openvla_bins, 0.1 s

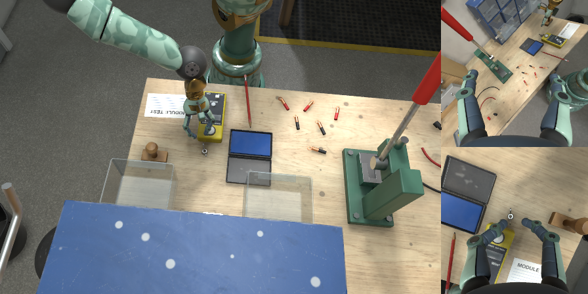R -47 -31 780, 7 79 61, -95 25 -20, 16, tips 0 -14 96, 0 14 97. L 355 -345 635, -50 85 19, -58 -49 66, 83, tips 0 50 96, 0 -49 97. Camera 775, 3 -45 -89

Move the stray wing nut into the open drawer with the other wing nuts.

128 128 129 129 129 129 51 128 128 128 128 128 128 128 128 128 128 128 128 255 128 128 128 128 128 128
